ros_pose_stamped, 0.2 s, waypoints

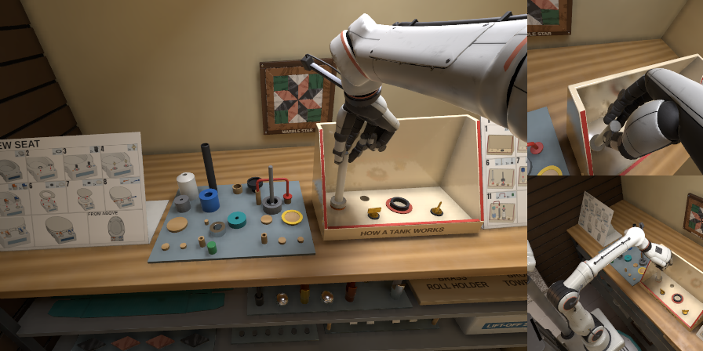R 569 20 201, 10 22 -97, 64 -77 -10, 12, tips 21 52 176, 34 82 178, 9 88 178, -14 57 91, -30 56 82. Base. Camera -14 214 531, 84 1 -54, -2 -100 -5
pose: {position: {x: 0.5693, y: 0.0199, z: 0.2007}, orientation: {x: -0.936, y: -0.332, z: -0.085, w: 0.085}}
gripper: {position: 0.0121}
thumb: {thumb_x: 0.0209, thumb_y: 0.0520, thumb_z: 0.1763}
index: {index_x: 0.0339, index_y: 0.0823, index_z: 0.1779}
middle: {middle_x: 0.0089, middle_y: 0.0884, middle_z: 0.1776}
ring: {ring_x: -0.0138, ring_y: 0.0572, ring_z: 0.0910}
little: {little_x: -0.0301, little_y: 0.0561, little_z: 0.0820}
base: {forward: 0.0000, left: 0.0000, turn_left: 0.000}

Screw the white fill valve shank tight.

pose: {position: {x: 0.5698, y: 0.0196, z: 0.2007}, orientation: {x: -0.984, y: -0.137, z: -0.094, w: 0.065}}
gripper: {position: 0.0000}
thumb: {thumb_x: 0.0234, thumb_y: 0.0679, thumb_z: 0.1715}
index: {index_x: 0.0321, index_y: 0.0739, index_z: 0.1750}
middle: {middle_x: 0.0086, middle_y: 0.0797, middle_z: 0.1748}
ring: {ring_x: -0.0138, ring_y: 0.0572, ring_z: 0.0876}
little: {little_x: -0.0291, little_y: 0.0567, little_z: 0.0790}
